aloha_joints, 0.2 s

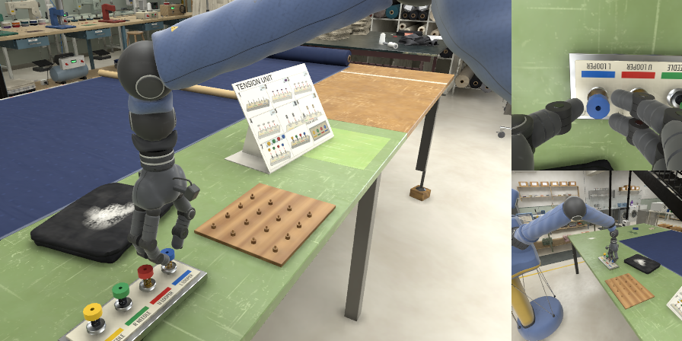R joints -47 128 31 96 -65 22 49, 755 -556 936, -1 0 -100, 23 97 0, 30, tips 0 -27 177, 15 25 178, -15 25 178. Torso joints 616. Base. Camera 358 16 1422, 31 -85 -43, -94 -35 0
[-0.822, 2.242, 0.542, 1.674, -1.134, 0.391, 0.863, 0.19, 0.000, -0.027, 0.177, 0.015, 0.025, 0.178, -0.015, 0.025, 0.178, 0.616, 0.000, 0.000, 0.000]

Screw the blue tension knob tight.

[-0.803, 2.266, 0.494, 1.677, -1.094, 0.409, 0.441, 0.19, 0.000, -0.026, 0.177, 0.015, 0.025, 0.177, -0.015, 0.026, 0.178, 0.617, 0.000, 0.000, 0.000]
